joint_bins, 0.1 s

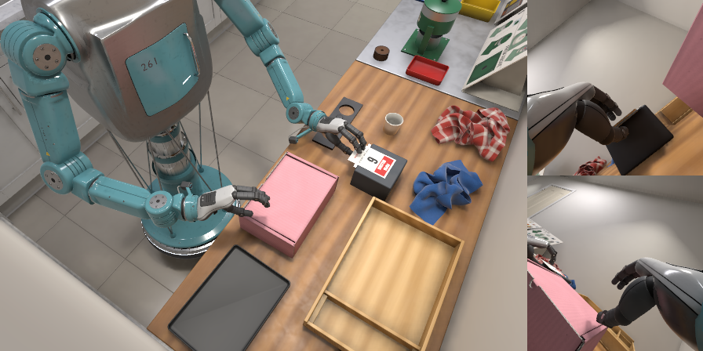R joints 10 21 -17 97 109 -21 -86, 530 -115 139, 64 53 -55, 42 35 84, 60, tips 15 10 125, 21 84 125, 4 84 125. L joints 24 27 -43 70 -109 -39 145, 612 234 78, 90 -6 -43, -43 3 -90, 24, tips 15 -27 124, 21 -65 125, 4 -66 125. Torso joints 361. Base. Camera 827 -439 909, -36 43 -82, 78 63 -1

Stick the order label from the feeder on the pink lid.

128 128 128 128 128 128 128 160 128 128 128 128 128 128 128 128 128 128 128 128 128 128 128 128 50 128 127 129 128 129 129 128 131 129 128 128 128 128
